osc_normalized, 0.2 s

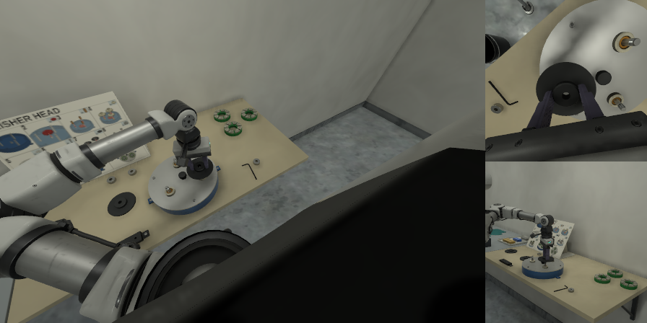R 627 -60 124, 1 -1 -100, 30 95 0, 42. Base. Camera 236 -35 609, 54 -29 -79, -47 -88 0

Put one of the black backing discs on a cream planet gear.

[-0.009, 0.016, -0.023, 0.004, 0.007, 0.011, 0.42, 0.000, 0.000, 0.000]
